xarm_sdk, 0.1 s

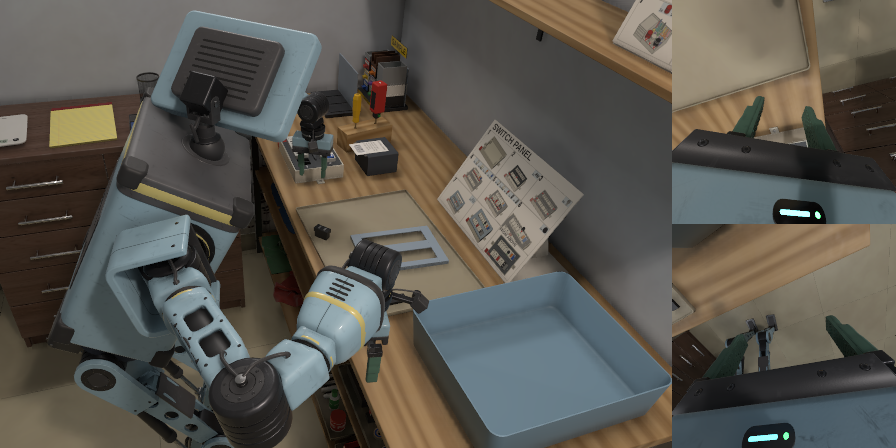R 401 -335 193, 0 0 -100, 0 -100 0, 110. L 378 431 120, 1 1 -100, -95 32 0, 54. Base. Camera 216 -1066 1027, 13 80 -59, 99 -13 4
right.set_servo_cartesian([400.8, -334.7, 193.3, -179.9, 0.2, -0.1])
right.set_gripper_position(850)
left.set_servo_cartesian([377.8, 431.1, 120.1, -179.7, 0.9, -108.7])
left.set_gripper_position(416)
base.move(0.0, 0.0, 0.0)

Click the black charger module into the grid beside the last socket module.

right.set_servo_cartesian([400.7, -334.6, 193.1, -179.8, 0.2, -0.1])
left.set_servo_cartesian([382.1, 366.2, 118.5, -179.6, 0.4, -116.4])
